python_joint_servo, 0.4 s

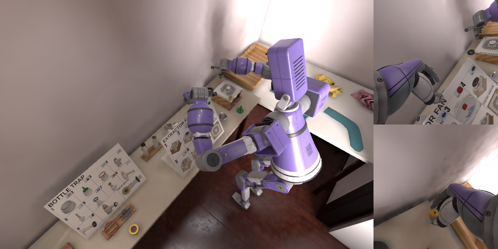R joints 101 24 -80 61 39 -87 91, 677 -217 916, 1 0 -100, 61 -79 1, 18, tips 14 28 124, 24 60 126, 6 61 125, -10 40 60. L joints 151 79 -94 115 96 -80 21, 446 300 1183, 0 0 -100, -95 30 0, 33, tips 15 -23 124, 24 -71 126, 7 -71 125, -10 -40 66. Torso joints 437. Base. Camera -111 815 2097, 43 -37 -82, -67 -74 -2
right.servo_j([1.762, 0.412, -1.399, 1.062, 0.685, -1.515, 1.592])
right.gripper.move(0.018)
right.move_thumb(0.014, 0.028, 0.124)
right.move_index(0.024, 0.060, 0.126)
right.move_middle(0.006, 0.061, 0.125)
right.move_ring(-0.010, 0.040, 0.060)
left.servo_j([2.634, 1.380, -1.649, 2.015, 1.683, -1.390, 0.373])
left.gripper.move(0.033)
left.move_thumb(0.015, -0.023, 0.124)
left.move_index(0.024, -0.071, 0.126)
left.move_middle(0.007, -0.071, 0.125)
left.move_ring(-0.010, -0.040, 0.066)
torso.move(0.437)
base.move(0.000, 0.000, 0.000)

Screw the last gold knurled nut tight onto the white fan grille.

right.servo_j([1.881, 0.518, -1.337, 1.364, 0.769, -1.753, 1.579])
right.gripper.move(0.002)
right.move_thumb(0.016, 0.040, 0.121)
right.move_index(0.022, 0.052, 0.124)
right.move_middle(0.006, 0.057, 0.124)
right.move_ring(-0.010, 0.041, 0.057)
left.servo_j([2.634, 1.380, -1.649, 2.016, 1.682, -1.389, 0.373])
left.move_index(0.024, -0.071, 0.125)
left.move_ring(-0.010, -0.040, 0.065)
